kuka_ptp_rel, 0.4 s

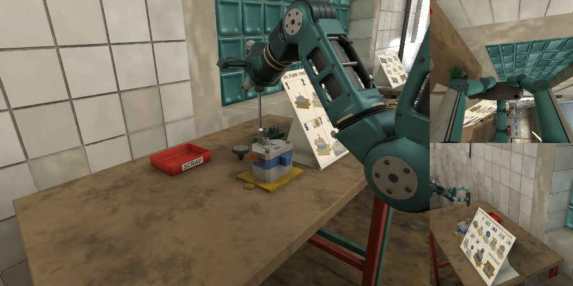R joints 8 4 138 4 -88 43, 539 -114 298, 86 -51 -8, -24 -54 81, 30, tips 0 -20 149, 17 10 150, -26 15 150. Torso joints 752. Base. Camera 31 353 346, 79 -51 -34, -56 -82 -8

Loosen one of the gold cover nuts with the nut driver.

PTP_REL {A1 -17.46, A2 14.78, A3 -22.20, A4 -40.44, A5 -7.44, A6 34.76}
GRIP(15.7)
